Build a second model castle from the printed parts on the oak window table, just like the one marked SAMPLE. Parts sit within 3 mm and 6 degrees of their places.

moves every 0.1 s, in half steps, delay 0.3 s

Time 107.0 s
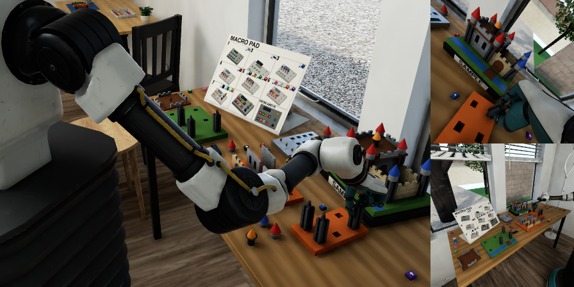C530 R587659452500600500589500545009t515529625i515562626m507543574r490540566l478539560e499601388

R495450497m500500497r500500497l501500498
R483438511500502500500m500500497l500500498
R468438531500504500500m500500497r500500497l500500498
R453444557500506500500
R442456573500508500500m500500497r500501497l500501498
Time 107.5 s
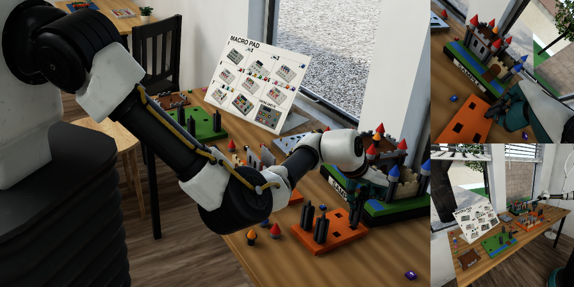C530 R587653452500600500589499545007t515531624i516561625m507544570r490540561l479540555e500600386

R434462583500508500500
R433462582500506500500m500500497l500501498
R436464580499506502500
R440466572497506501500t502516495m500501498r500501499l500501499
R449472559498506499500
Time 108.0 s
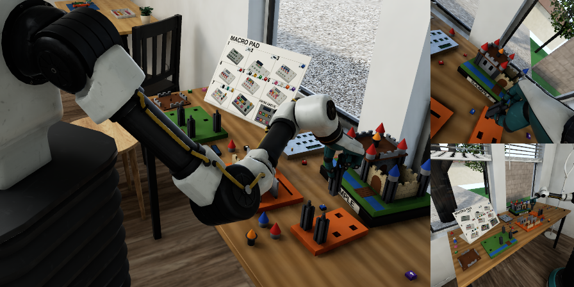C530 R575641469500600501592499540007t515531624i516561625m507544565r490541558l478541553e496604395

R463480541
R480490521r499501499
R490498506500500500500
hold
hold
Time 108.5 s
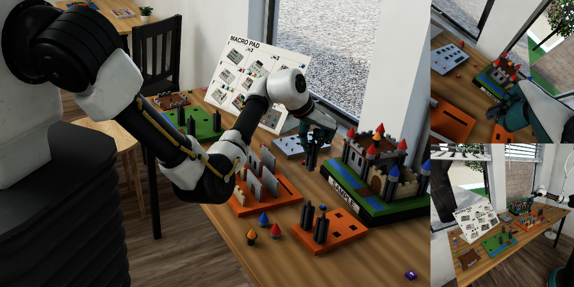C530 R563634484500600500593499536007t516531624i516561625m507545563r490542557l478542551e487609414

hold
B502502501
B507507504
B515515508
B524522512
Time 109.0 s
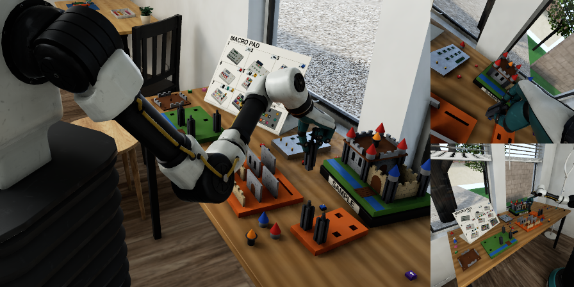C530 R563634485500600501594500535007t516531624i516561625m507545563r490542556l478542551e487609415

B531529516
B536535519
B540539521
B543542523
B543543524
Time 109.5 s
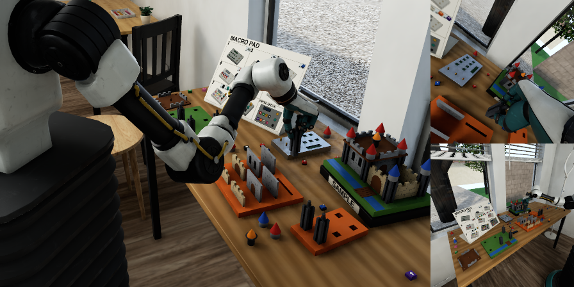C530 R555634507500600501592500539007t516531624i516561625m507545563r490542556l478542551e482609432

B543542524
B541540522
B537536520
B532531517
B526525514
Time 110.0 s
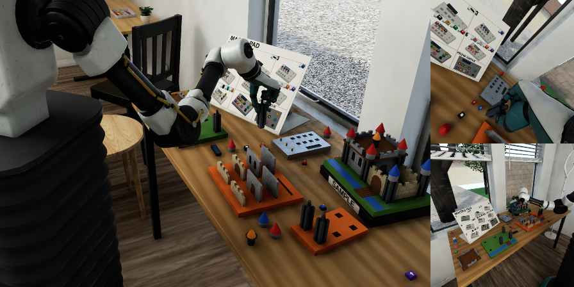C530 R534634550500600501588500547007t516531624i516561625m507545563r490542556l478542551e469609467

B518517510
B510509505
hold
hold
hold
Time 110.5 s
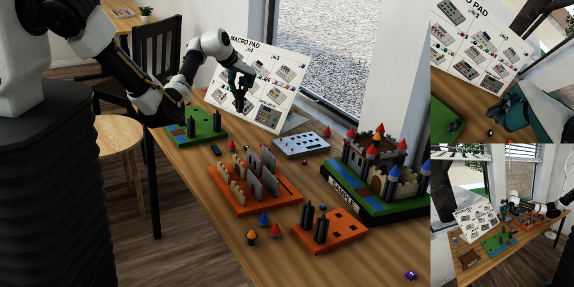C530 R520634576500600500586500552007t516531624i516561625m507545563r490542556l478542551e459609491

hold
hold
hold
hold
hold
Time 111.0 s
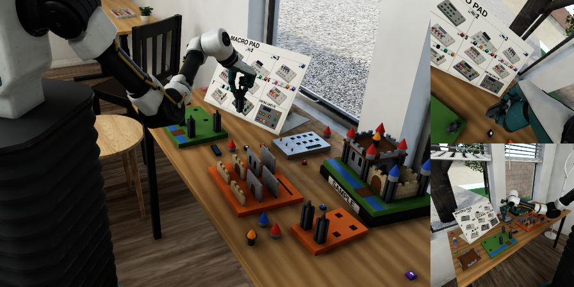C530 R521634575500600501586500552007t516531624i516561625m507545563r490542556l478542551e458609493

hold
Rt503516495r500501500
R494498498500500500500
R479500514500502500500
R460504532500504500500
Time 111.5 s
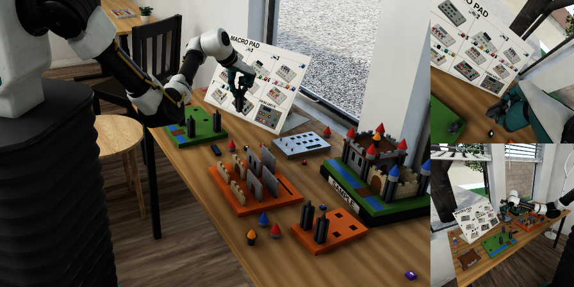C530 R521634575500600501586500552007t516531624i516561625m507545563r490542556l478542551e458609493

R440508552500506500500
R425508564500506500500
R419508571500506500500
R419510571500508500500
R422518568500508500500
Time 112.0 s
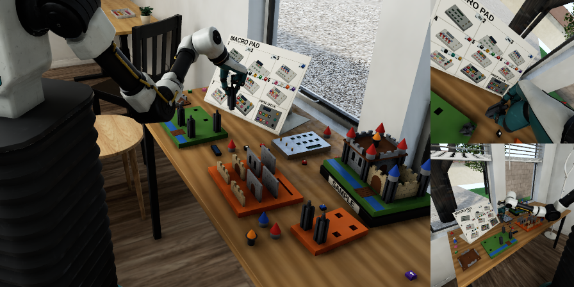C530 R513635583500600501587500548007t517531624i516561625m507545563r490543556l478542551e452610499

R429528562500508500500
R444550545
R465566526
R483566509
R493550499
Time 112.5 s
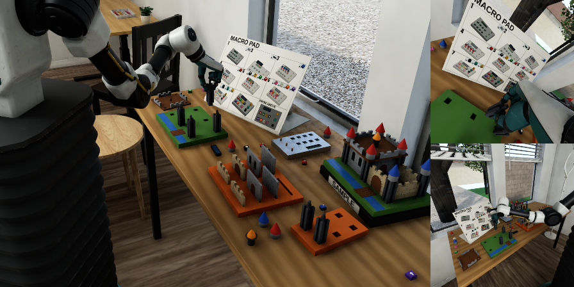C530 R494640600499600501591501542007t517531624i516561625m507545563r490543556l478542551e435607515

R494530498
hold
hold
hold
hold
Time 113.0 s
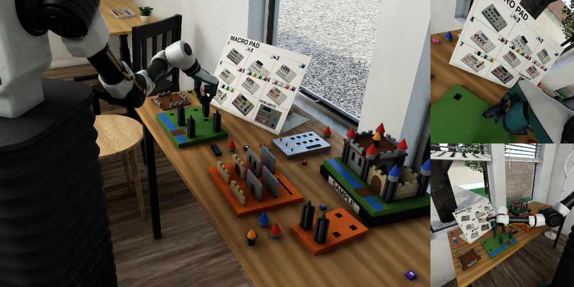C530 R491653603499600501591501542007t517531624i516561625m507545563r490543556l478542551e431607517

R497502498
R497506498498498499500
R496508499498496499500
R496508499
R494510498
R495510496
